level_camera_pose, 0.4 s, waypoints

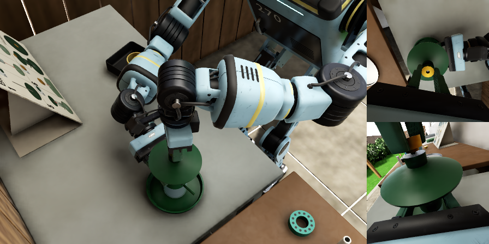R 0 804 443, 59 31 -74, -78 0 -62, 59. L 0 697 443, 0 100 0, -17 0 99, 28. Camera 889, 2 80 60, 100 -2 0
R500701361559531426422500438059 L500674361500600500483500599028

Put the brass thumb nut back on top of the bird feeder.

R500701361559531426422500438044 L500675361500600501483499599043
